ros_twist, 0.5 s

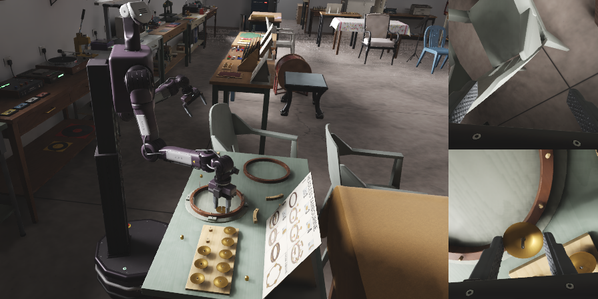R 386 -520 61, 0 0 -100, 71 -71 0, 48. L 399 319 195, 46 13 -88, -78 -41 -47, 110. Base. Camera 113 -1750 973, 19 87 -45, 98 -20 3

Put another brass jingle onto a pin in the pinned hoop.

right_twist: {linear: {x: 0.000, y: -0.001, z: -0.033}, angular: {x: 0.00, y: 0.00, z: 0.00}}
right_gripper: {position: 0.060}
left_twist: {linear: {x: 0.000, y: 0.000, z: 0.000}, angular: {x: 0.00, y: 0.00, z: 0.00}}
left_gripper: {position: 0.110}
cmd_vel: {linear: {x: 0.000, y: 0.000}, angular: {z: 0.000}}
